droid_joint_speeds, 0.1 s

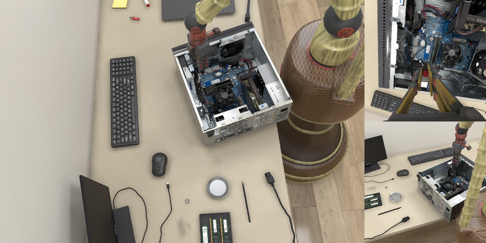R joints -11 9 38 96 0 37 -31, 536 102 192, 0 0 -100, -67 74 0, 14. Torso joints 253. Camera 274 943 1541, 19 -38 -90, -97 -21 -12

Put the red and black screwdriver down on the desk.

[0.00, -0.01, 0.00, 0.01, 0.00, -0.01, 1.23, 1.00, 0.000]
